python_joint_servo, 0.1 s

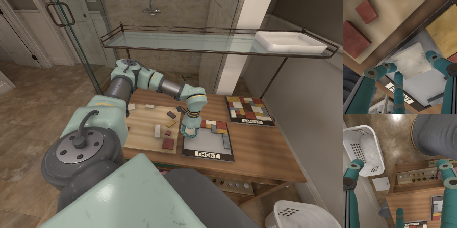R joints 91 59 -77 131 -124 125 119, 367 -264 235, 0 0 -100, 0 100 0, 142, tips 0 -82 147, 71 41 147, -71 41 147. L joints 83 57 -102 116 -127 90 62, 418 286 63, -2 -1 -100, 88 47 -2, 43, tips 0 62 147, 11 -9 148, -10 -9 148. Torso joints 325. Base. Head 47 46. Camera 80 60 621, 47 51 -72, 73 -68 0
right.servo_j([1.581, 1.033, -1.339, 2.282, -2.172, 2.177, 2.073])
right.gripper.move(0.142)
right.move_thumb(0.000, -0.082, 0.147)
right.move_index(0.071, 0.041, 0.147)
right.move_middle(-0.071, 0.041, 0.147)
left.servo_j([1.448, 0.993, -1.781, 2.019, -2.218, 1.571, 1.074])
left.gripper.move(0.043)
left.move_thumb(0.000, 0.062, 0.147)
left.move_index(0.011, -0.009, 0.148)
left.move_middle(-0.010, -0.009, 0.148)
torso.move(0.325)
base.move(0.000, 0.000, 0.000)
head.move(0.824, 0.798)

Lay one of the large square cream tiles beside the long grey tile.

right.servo_j([1.581, 1.034, -1.338, 2.283, -2.171, 2.176, 2.073])
left.servo_j([1.427, 0.760, -1.723, 1.869, -2.208, 1.621, 1.244])
left.gripper.move(0.029)
left.move_thumb(0.000, 0.054, 0.148)
left.move_index(0.009, -0.004, 0.147)
left.move_middle(-0.009, -0.005, 0.146)
